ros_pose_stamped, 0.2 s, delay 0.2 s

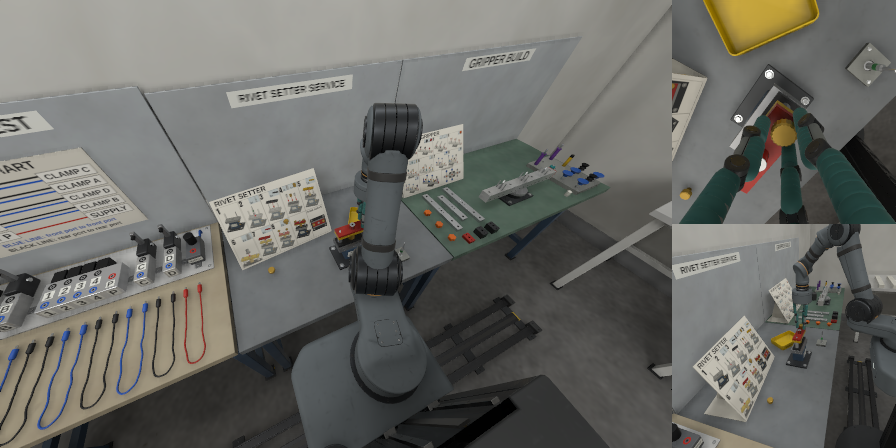R 490 -186 195, 1 0 -100, -18 -98 0, 31. Camera 12 138 823, 60 -26 -75, -40 -92 0
pose: {position: {x: 0.4900, y: -0.1861, z: 0.1949}, orientation: {x: -0.996, y: 0.090, z: -0.006, w: 0.001}}
gripper: {position: 0.0306}

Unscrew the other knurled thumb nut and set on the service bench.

pose: {position: {x: 0.4902, y: -0.1862, z: 0.1950}, orientation: {x: -0.996, y: 0.093, z: -0.005, w: 0.000}}
gripper: {position: 0.0174}
